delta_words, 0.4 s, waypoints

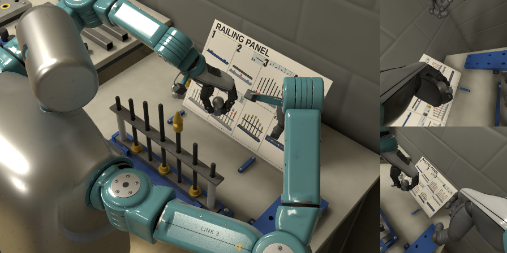R 194 766 733, -16 98 6, 43 1 90, 27, tips 16 18 106, 16 76 108, 6 44 74. L 67 856 876, 0 100 0, -98 0 -17, 16, tips 16 -31 124, 24 -61 125, 7 -62 125. Base. Camera 1117, 0 73 69, 100 0 0

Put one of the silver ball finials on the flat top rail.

R right 0 open 1t500500500i500500500m500500500 L left 47 up 18 near 79 ccw 1 close 15t501488496i499505499m500506497 B500500500
